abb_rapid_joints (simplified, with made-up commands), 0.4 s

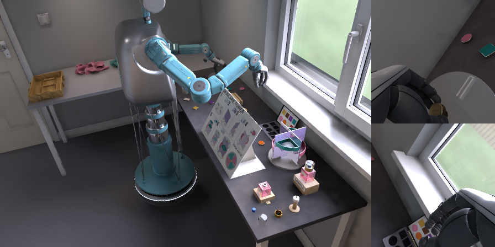R joints 45 60 -23 95 73 -75 -8, 521 -389 1062, 0 0 -100, 90 43 0, 15, tips 15 32 125, 21 62 125, 4 62 125. L joints 32 30 -28 70 42 -49 -8, 561 291 806, 0 0 -100, -95 31 1, 22, tips 16 -28 125, 21 -65 125, 4 -66 126. Torso joints 371. Base. Camera -158 -1630 1844, 17 79 -58, 96 -27 -8
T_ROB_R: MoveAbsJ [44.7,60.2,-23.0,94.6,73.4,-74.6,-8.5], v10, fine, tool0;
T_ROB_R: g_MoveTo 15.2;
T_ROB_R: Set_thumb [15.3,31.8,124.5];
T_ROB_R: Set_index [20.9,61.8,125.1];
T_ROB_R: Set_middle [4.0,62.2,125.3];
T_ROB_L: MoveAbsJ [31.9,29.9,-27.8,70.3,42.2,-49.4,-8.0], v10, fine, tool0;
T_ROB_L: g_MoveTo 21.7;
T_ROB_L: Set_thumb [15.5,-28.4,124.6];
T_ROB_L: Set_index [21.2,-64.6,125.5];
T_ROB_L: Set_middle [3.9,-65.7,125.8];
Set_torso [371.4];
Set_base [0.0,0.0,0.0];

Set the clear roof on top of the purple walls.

T_ROB_R: g_MoveTo 15.4;
T_ROB_R: Set_thumb [15.4,32.3,124.6];
T_ROB_R: Set_index [20.9,62.2,125.1];
T_ROB_R: Set_middle [4.0,61.6,125.3];
T_ROB_L: MoveAbsJ [32.5,32.8,-26.6,78.3,42.0,-56.2,-3.9], v150, fine, tool0;
T_ROB_L: g_MoveTo 6.7;
T_ROB_L: Set_thumb [16.0,-39.9,121.6];
T_ROB_L: Set_index [20.7,-58.0,123.5];
T_ROB_L: Set_middle [3.8,-59.6,123.8];
